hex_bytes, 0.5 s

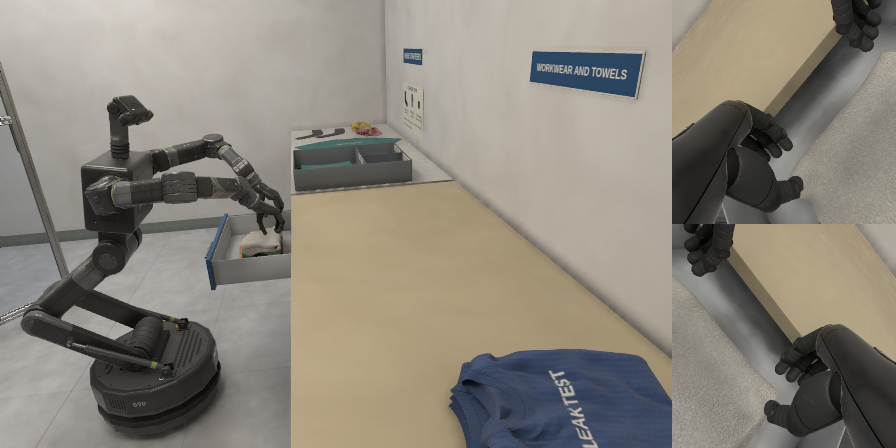R -297 659 1606, 0 100 0, 89 0 45, 30, tips 15 24 124, 21 69 125, 4 69 125, -12 70 122, -28 71 109. L -319 659 1782, 0 100 0, -97 0 23, 30, tips 15 -25 124, 21 -69 125, 4 -69 125, -12 -69 121, -28 -71 109. Base. Camera 1458, -2 37 93, 100 6 0

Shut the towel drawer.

8476FC5DD7877FE7FEB0A8008008008008008008008008008008008008008008008499035E48677F77FEB16800800800800800800800800800800800800800800800800800800
